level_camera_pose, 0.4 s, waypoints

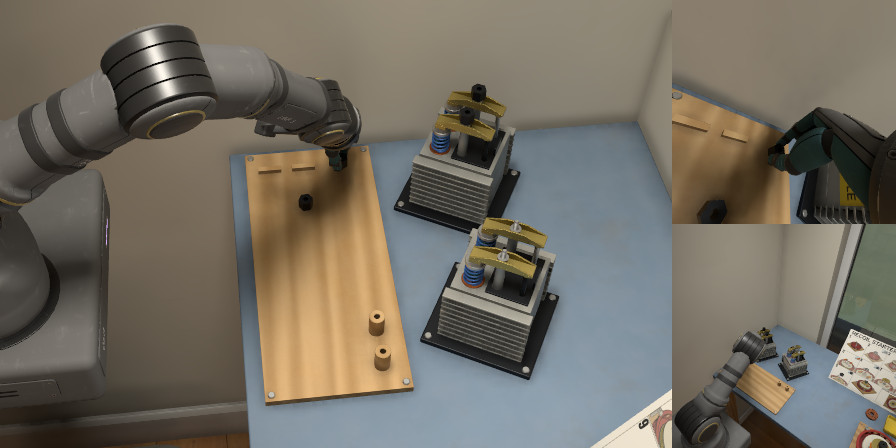R 8 1040 988, 0 100 0, 36 0 93, 4, tips 13 28 105, 13 52 105, 6 37 54. Base. Camera 1071, 0 77 64, 100 0 0
R502760497500600500536500593004t500500500i500500500m500500500 B500500500

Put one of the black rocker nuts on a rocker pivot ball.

R511752487500600500536500593000t501509497i501490497m500501498
